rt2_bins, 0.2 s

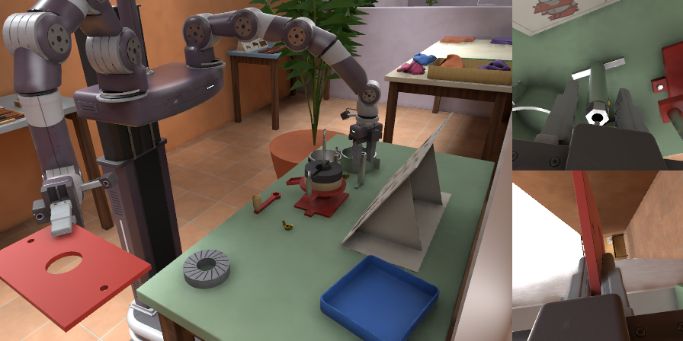R 297 -585 279, 79 -61 0, 0 -1 -100, 12. L 586 272 91, -1 0 -100, -61 -79 0, 42. Base. Camera 804 -874 622, -43 79 -44, 89 46 -4

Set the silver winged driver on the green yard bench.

0 128 128 128 128 128 128 254 128 128 128 128 128 128 139 128 128 128
